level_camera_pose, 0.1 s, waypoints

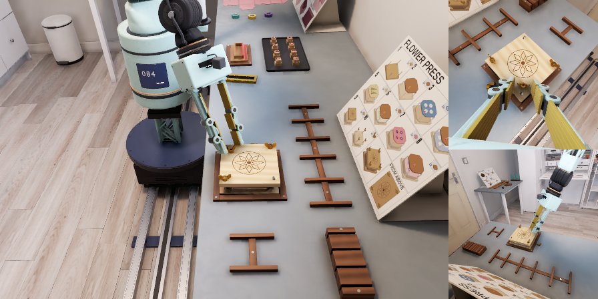R -14 596 723, 31 87 -39, -78 0 -62, 42. Base. Camera 674, -3 65 76, 100 4 0
R496649431531587461422500438042 B500500500

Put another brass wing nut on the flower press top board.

R497650430532586461422500437042 B500500501
